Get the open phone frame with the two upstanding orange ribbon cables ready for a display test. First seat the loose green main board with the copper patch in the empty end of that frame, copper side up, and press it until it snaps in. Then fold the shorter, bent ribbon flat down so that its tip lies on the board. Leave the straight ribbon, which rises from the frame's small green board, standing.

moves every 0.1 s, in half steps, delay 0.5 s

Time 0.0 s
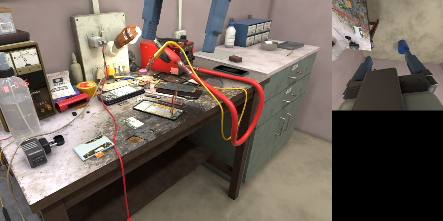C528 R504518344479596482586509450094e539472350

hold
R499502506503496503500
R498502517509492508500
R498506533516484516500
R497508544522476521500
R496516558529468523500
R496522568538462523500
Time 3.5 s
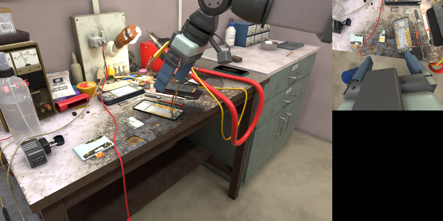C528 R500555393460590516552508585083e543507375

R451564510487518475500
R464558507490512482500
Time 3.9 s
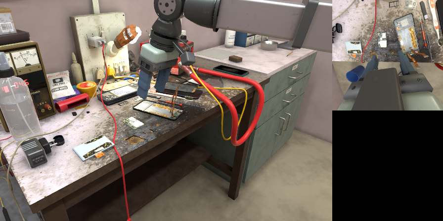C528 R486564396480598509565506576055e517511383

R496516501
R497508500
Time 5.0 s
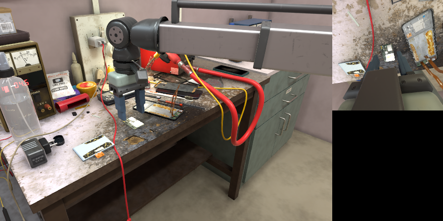C528 R475580398500600500575500566052e498523389

R500514500
hold
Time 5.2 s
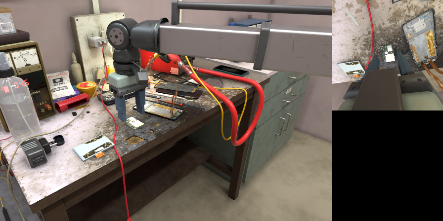C528 R475582398500600500574500568052e498525389

R500504500500500500495
hold
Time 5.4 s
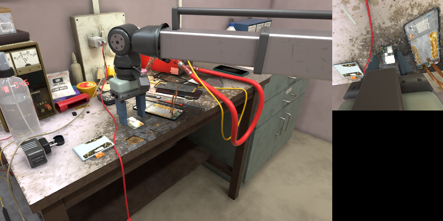C528 R475585397500600500573500568052e499527388

R500504500500500500495
hold
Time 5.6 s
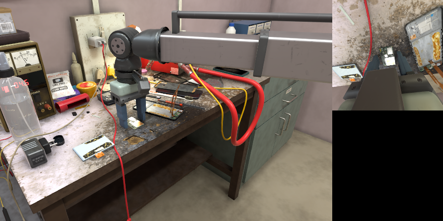C528 R475586397500600500573500568052e499528388

hold
R500504500500500500495
hold
R500504500500500500495
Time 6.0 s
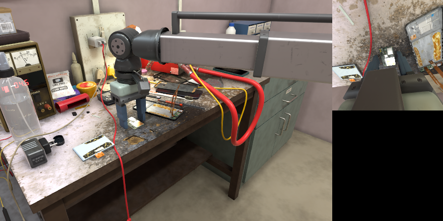C528 R475586397500600500573500568051e499528388

hold
hold
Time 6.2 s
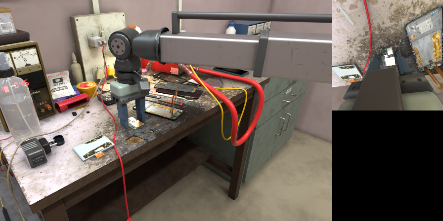C528 R475586397500600500573500568047e499528388

R500504500500500500495
hold
R500504500500500500495
hold
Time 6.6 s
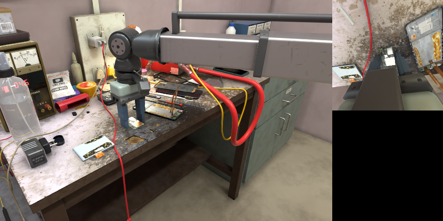C528 R475586397500600500573500568042e499528388

R500504500500500500495
R500504500500500500504
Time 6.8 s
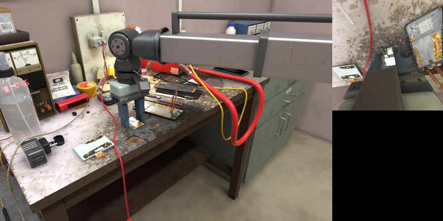C528 R475586397500600500573500568037e499528388

hold
hold
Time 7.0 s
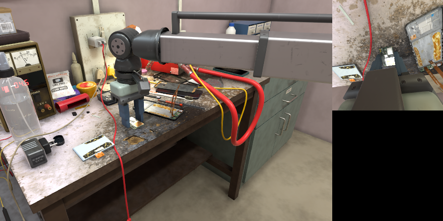C528 R475586397500600500573500568036e499528388

R500488500
R501472502500496500500
R502454509500482500500
R503452516500466500500
R505466525500450500500
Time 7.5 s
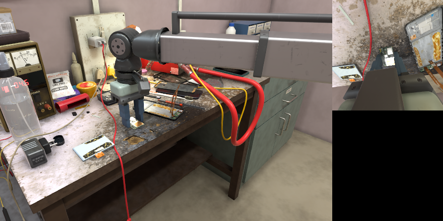C528 R475586397500600500573500568036e499528389

R506486532500436500500
R507498536500428500500
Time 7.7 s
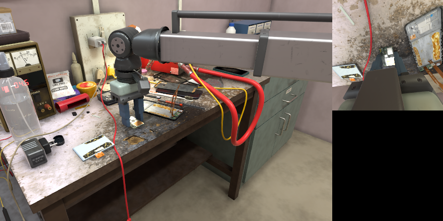C528 R475583398500600500573500569036e499526389

R508500535500430500500
R509500536500430500500
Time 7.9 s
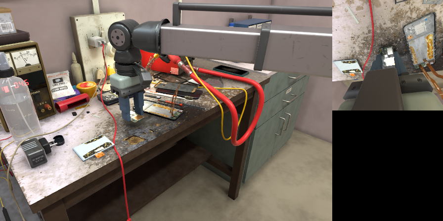C528 R476578399500600500564500577036e499522390

R507500536502430499500
R507498536502428499500
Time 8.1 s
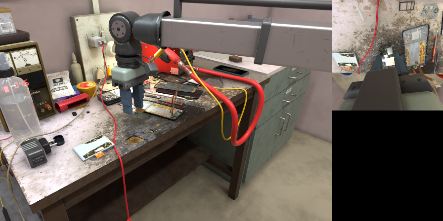C528 R476577402500600500546500589036e500520393

R507498533500430500500
R509500536500428500500
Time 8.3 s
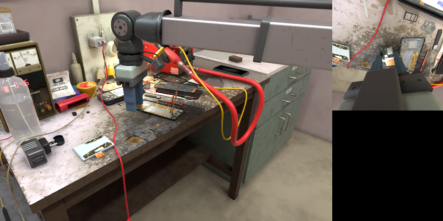C528 R477577406500600500522500598036e500520396

R507500536500428500500
R507500536500428500500
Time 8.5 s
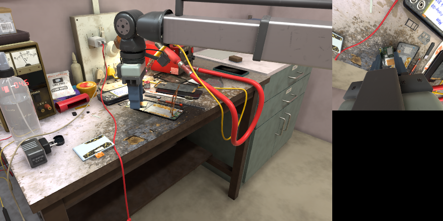C528 R478577410500600500496500600036e501520400

R508500535500430500500
R507512528500440500500
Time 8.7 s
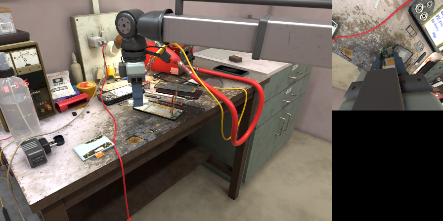C528 R479576413500600500472500596036e501520403

R504524523500450500500
R501528514500470500500
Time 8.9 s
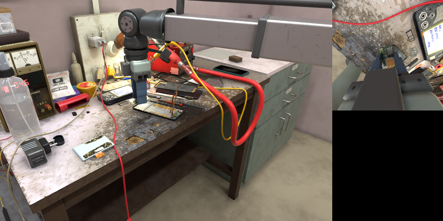C528 R480576417500600500448500586036e502520406

R502524506
R501516502501498502500
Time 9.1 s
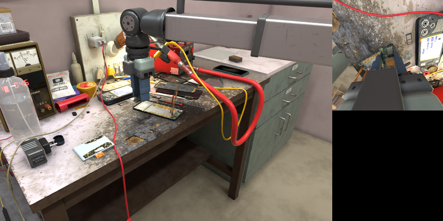C528 R480576421500600500429500570036e502520410

R500508500
R500502500500500500500
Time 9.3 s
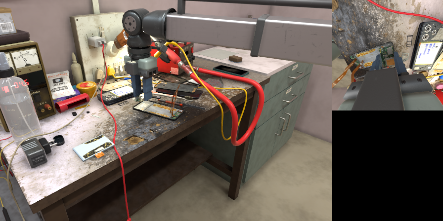C528 R481579423500600500417500555036e503522412

hold
hold
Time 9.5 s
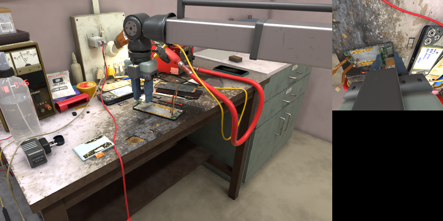C528 R481581424500600500414500551036e503524412

R500504500503498503500
R497508500504498507500
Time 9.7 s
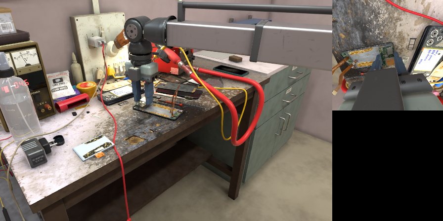C528 R481582424500600500414500551036e503525412

R497510500504498507500
R498510501
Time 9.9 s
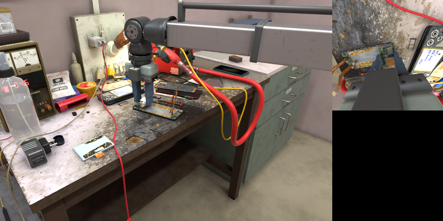C528 R481582424500600500414500551036e503525412

hold
R500502500500500500510
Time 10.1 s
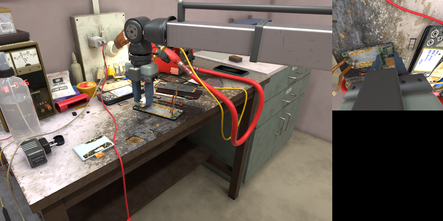C528 R481583424499600501414499551036e504525412

R500500500500500500506
hold
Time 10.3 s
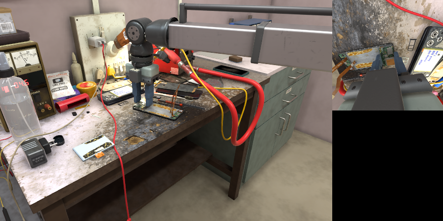C528 R481584424496600502413496550036e505526411

hold
hold
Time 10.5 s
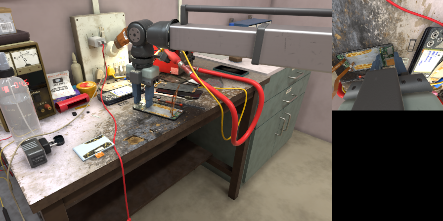C528 R481585424496600502413495550036e505527411

hold
hold
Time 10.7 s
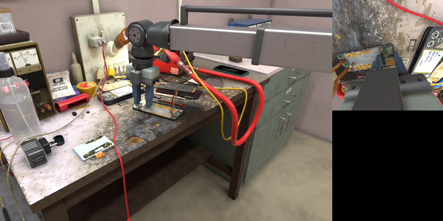C528 R481585424496600502413495550036e505527411

hold
R500496500498500494500
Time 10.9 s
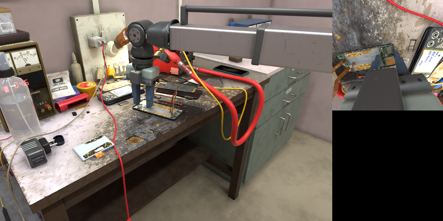C528 R481585424496600502413495550042e505527411

R499494498495502491460
R499496498495502494460
R500498500499500498460
R500500500500500500463
hold
